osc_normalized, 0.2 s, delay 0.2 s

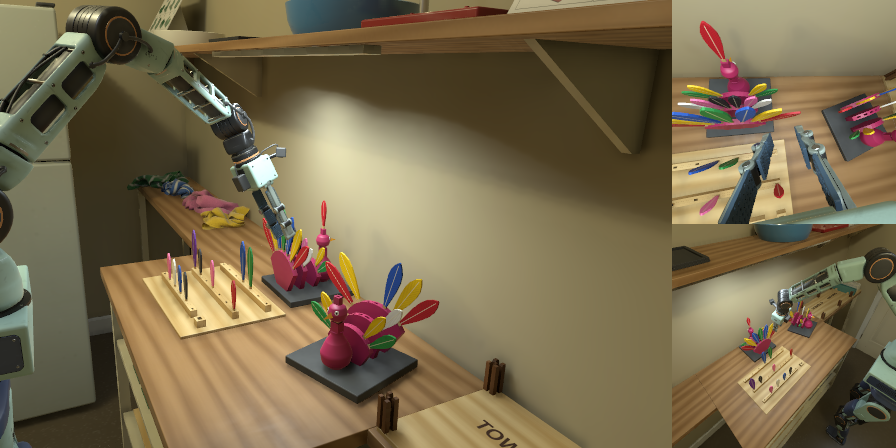R 631 228 1066, 39 -17 -91, 15 -96 24, 39. Base. Camera 138 -910 1436, 47 84 -27, 87 -48 3

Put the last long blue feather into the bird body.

[-0.084, 0.276, -0.041, 0.120, 0.018, -0.065, 0.43, 0.000, 0.000, 0.000]
